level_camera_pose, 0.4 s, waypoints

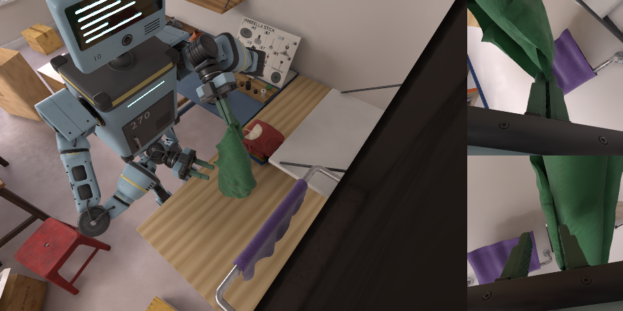R -124 807 504, 93 14 -33, 33 0 94, 36. L -33 546 516, 35 62 -70, 78 -61 -15, 2. Base. Camera 1854, -3 81 58, 100 4 0
R469702376593514467533500594036 L492636379535562430578439485002 B500500500

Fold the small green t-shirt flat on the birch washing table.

R472695377592513464537500593036 L492636379535562430578439485000
